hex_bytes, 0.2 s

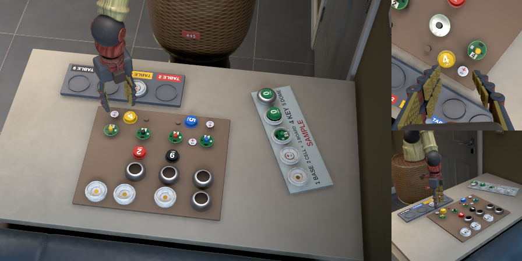R -187 1341 1090, 1 100 1, -88 1 -48, 57. Base. Camera 1426, 2 80 59, 100 -2 0

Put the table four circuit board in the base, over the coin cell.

9099408287F17FB8EB91A800800800
